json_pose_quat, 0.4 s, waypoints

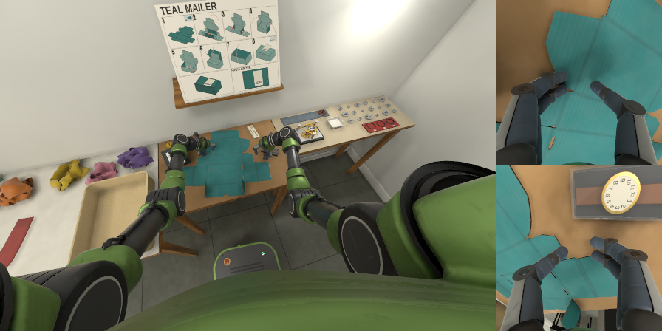R 643 -194 37, 10 22 -97, -42 -87 -24, 34, tips 0 -26 145, 12 25 146, -12 26 147. L 740 111 25, 32 -17 -93, 17 -96 23, 34, tips 0 26 146, 12 -26 147, -12 -25 146. Base. Camera 102 -13 851, 51 -10 -86, -19 -98 0
{"right": {"position": [0.643, -0.194, 0.037], "rotation": [0.119, -0.967, 0.223, -0.026], "gripper": 0.034, "thumb": [0.000, -0.026, 0.145], "index": [0.012, 0.025, 0.146], "middle": [-0.012, 0.026, 0.147]}, "left": {"position": [0.740, 0.111, 0.025], "rotation": [0.101, 0.978, 0.101, 0.155], "gripper": 0.034, "thumb": [0.000, 0.026, 0.146], "index": [0.012, -0.026, 0.147], "middle": [-0.012, -0.025, 0.146]}, "base": [0.000, 0.000, 0.000]}

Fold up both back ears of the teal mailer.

{"right": {"rotation": [0.119, -0.968, 0.218, -0.026], "thumb": [0.000, -0.026, 0.146], "index": [0.012, 0.024, 0.146]}, "left": {"position": [0.711, 0.074, 0.022], "rotation": [0.103, 0.977, 0.102, 0.153], "gripper": 0.035, "index": [0.012, -0.025, 0.147], "middle": [-0.012, -0.025, 0.147]}, "base": [-0.001, 0.001, 0.000]}
